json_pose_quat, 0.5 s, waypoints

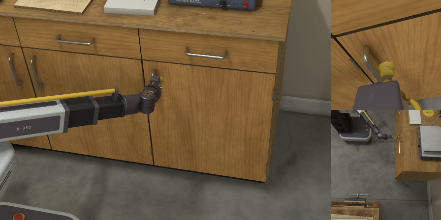R 653 -463 697, 97 0 -22, 0 -100 0, 40. Camera -911 -976 2012, 71 23 -67, 25 -97 -6
{"arm": {"position": [0.653, -0.463, 0.697], "rotation": [0.000, -0.782, 0.000, -0.623], "gripper": 0.040}}

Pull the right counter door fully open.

{"arm": {"position": [0.688, -0.462, 0.687], "rotation": [-0.001, -0.709, 0.003, -0.706]}}
